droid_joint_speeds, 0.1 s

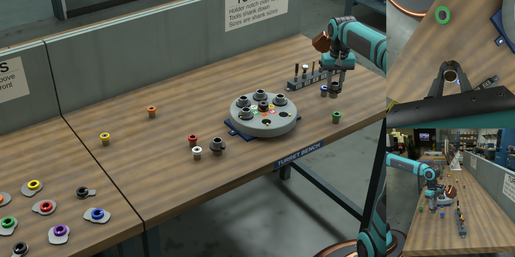R joints 20 -7 108 0 78 10, 555 -175 86, 1 0 -100, 49 87 0, 31. Base. Camera -675 1038 1102, 72 -37 -59, -47 -88 -3

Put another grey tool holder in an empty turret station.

[-0.43, -0.13, 0.00, -0.01, 0.15, 0.36, 1.00, 0.000, 0.000, 0.00]
